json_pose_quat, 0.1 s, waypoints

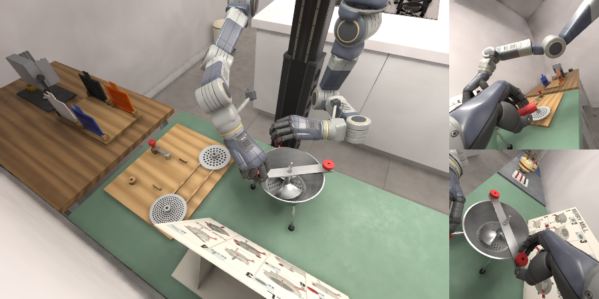R 588 167 171, 0 0 -100, 15 99 0, 32, tips 15 23 125, 24 70 125, 6 70 125, -10 40 63, -21 39 58. L 388 136 143, 23 -71 -66, -52 49 -70, 17, tips 16 -31 124, 21 -63 125, 5 -63 125, -12 -62 122, -28 -61 109. Base. Camera 916 357 710, -49 -43 -76, -60 80 -5
{"right": {"position": [0.588, 0.167, 0.171], "rotation": [0.001, -0.077, -0.997, -0.001], "gripper": 0.032, "thumb": [0.015, 0.023, 0.125], "index": [0.024, 0.070, 0.125], "middle": [0.006, 0.070, 0.125], "ring": [-0.010, 0.040, 0.063], "little": [-0.021, 0.039, 0.058]}, "left": {"position": [0.388, 0.136, 0.143], "rotation": [0.009, 0.294, -0.863, 0.410], "gripper": 0.017, "thumb": [0.016, -0.031, 0.124], "index": [0.021, -0.063, 0.125], "middle": [0.005, -0.063, 0.125], "ring": [-0.012, -0.062, 0.122], "little": [-0.028, -0.061, 0.109]}, "base": [0.000, 0.000, 0.000]}

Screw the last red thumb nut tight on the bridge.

{"right": {"position": [0.587, 0.167, 0.171], "rotation": [0.000, -0.062, -0.998, -0.001], "gripper": 0.031, "thumb": [0.015, 0.025, 0.125], "index": [0.024, 0.068, 0.125], "middle": [0.006, 0.068, 0.125], "ring": [-0.010, 0.040, 0.065], "little": [-0.021, 0.039, 0.060]}, "left": {"position": [0.387, 0.136, 0.144], "rotation": [0.007, 0.298, -0.862, 0.410], "gripper": 0.003, "thumb": [0.016, -0.042, 0.121], "index": [0.021, -0.056, 0.124], "middle": [0.005, -0.061, 0.124], "ring": [-0.012, -0.060, 0.121], "little": [-0.027, -0.059, 0.109]}, "base": [0.000, 0.001, 0.000]}
